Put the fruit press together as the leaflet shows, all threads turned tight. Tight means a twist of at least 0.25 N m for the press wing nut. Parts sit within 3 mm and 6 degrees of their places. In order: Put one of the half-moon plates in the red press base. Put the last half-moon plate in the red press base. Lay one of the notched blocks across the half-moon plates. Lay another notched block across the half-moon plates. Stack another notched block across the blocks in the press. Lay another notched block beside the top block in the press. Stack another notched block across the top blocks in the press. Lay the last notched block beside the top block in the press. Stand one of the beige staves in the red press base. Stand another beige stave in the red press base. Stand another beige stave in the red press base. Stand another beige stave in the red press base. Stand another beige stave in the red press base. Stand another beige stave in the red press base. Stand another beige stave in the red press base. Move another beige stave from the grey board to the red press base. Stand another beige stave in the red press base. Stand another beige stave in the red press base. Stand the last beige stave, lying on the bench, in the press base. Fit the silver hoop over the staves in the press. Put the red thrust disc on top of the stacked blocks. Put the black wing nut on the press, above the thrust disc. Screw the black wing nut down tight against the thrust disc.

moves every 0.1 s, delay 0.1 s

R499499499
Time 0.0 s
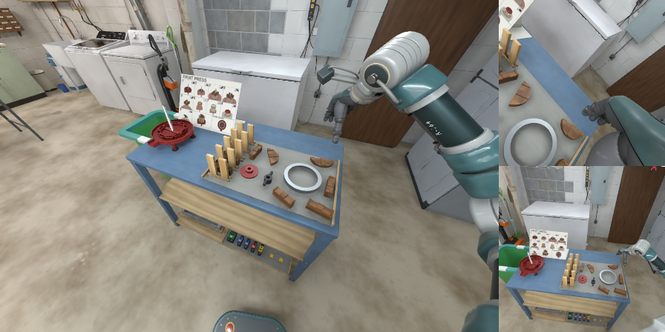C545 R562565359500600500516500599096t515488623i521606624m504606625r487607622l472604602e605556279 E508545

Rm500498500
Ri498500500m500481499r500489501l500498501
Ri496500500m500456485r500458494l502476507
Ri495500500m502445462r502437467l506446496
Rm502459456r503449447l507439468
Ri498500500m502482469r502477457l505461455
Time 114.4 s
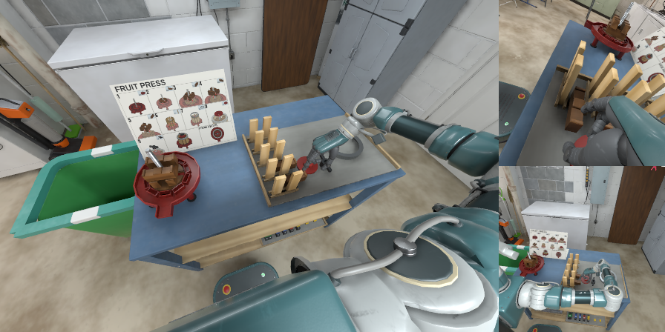C555 R565624341501598479400500495046t525524627i525607623m505562616r491538561l478538556e613554283 E482555

Rt495485496m501519500r499501504
Rt498494498r500501501l500500501
Rr500501501l500501500
hold
Rt500502501i500499501m500499500
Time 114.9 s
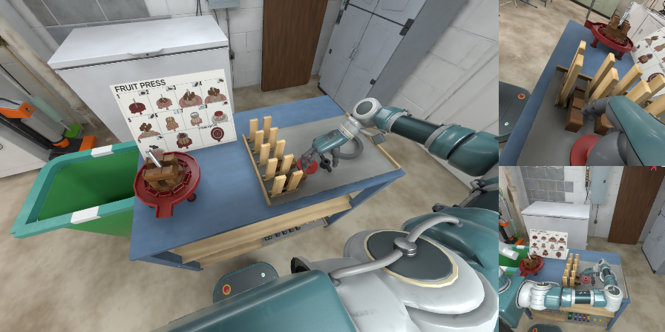C555 R565624341501598479400500495096t515488623i524606624m507606625r490540566l479539559e613554283 E482555

R498496498501503500500t500511501i500489501m500494500
R495492497501510500500t500516501i500484501m500488500
R492491496501518500500t500513501i500487500m500488500
R489495495502525500500i500489500m500488500
R487499494502530499500i500488500m500488500
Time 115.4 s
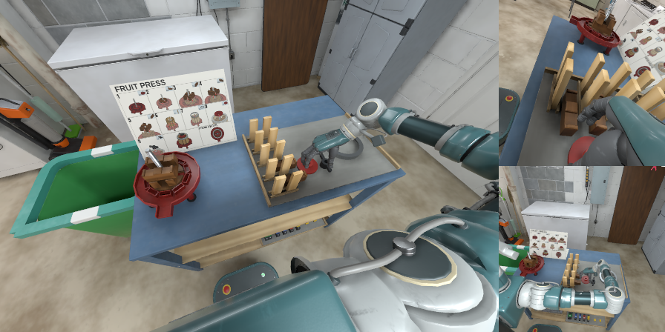C555 R562622340498598480401500512074t515503627i524590625m506594625r490540566l479539559e614551279 E482555

R486500494502532499500t500501498i500487500m500488500
R486500494502532499500t500507499i500490500m500488500e506482478
R486500494503532499500t500510500i500495500m500490500
R487499495503530499500t500511500i500497500m500495500
R489500495502526499500t500501500i500499500m500499500
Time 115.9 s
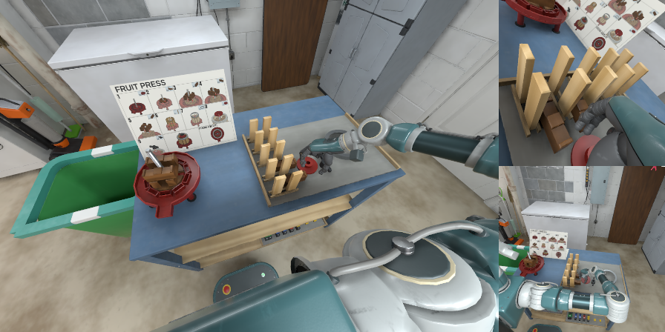C554 R555622338490599487422501563049t515511625i524575625m506576625r490540566l479539559e617541268 E482555

R489499496501523499500t500506499i499495499m500496499r500500499
R490500496501521499500t500501500i499500500m500498500r499500500
R490500496501520499500t500505500i500501500e497491503
R490500496501520499500t500506500i500499500m500498500
R490502496501519499500t500502500i500501500m500501500
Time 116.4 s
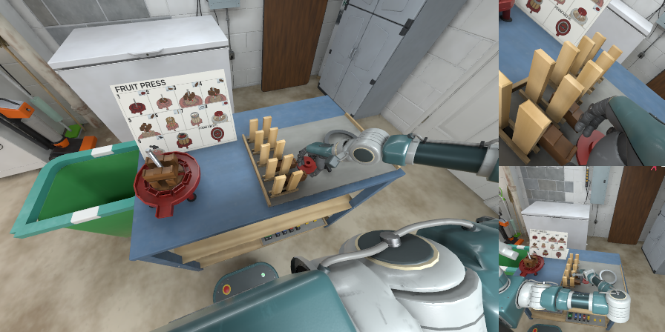C554 R551622337488599493452500588041t515517624i523573625m506574625r490540566l479539559e617535266 E482555

R491506498501517499500t500506499i500498500m500498499
R494508499500512499500t499500500i500501500m500501500r501500500
R497505499500506499500t500499500
R499501499
Rt500499500
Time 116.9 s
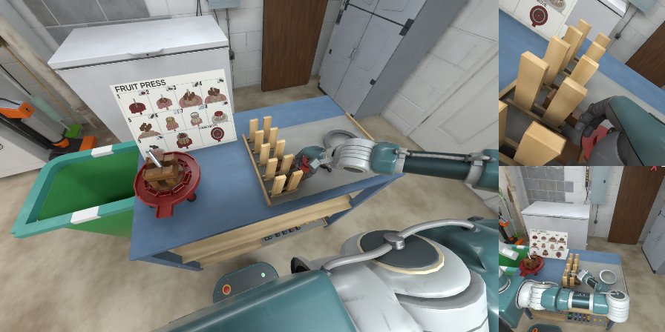C554 R548625336489599496471500596038t515520624i523573625m506573625r490540566l479540559e617539268 E482555

hold
R500504499
R501512499
R502518499
R501519499
R500514499
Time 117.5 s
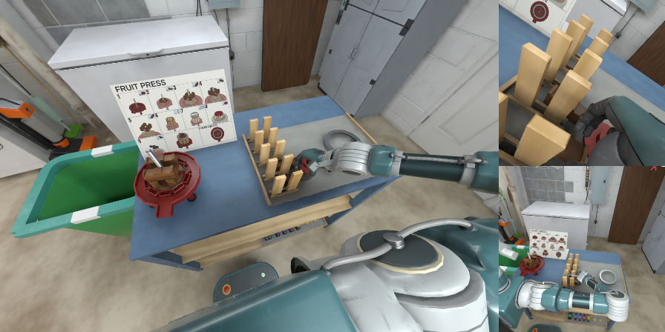C554 R548629337489599496471500596038t515520624i523573625m506573625r491540566l479540559e617541270 E482555

hold
hold
hold
Rt500505500i500496500m500495500
hold
hold
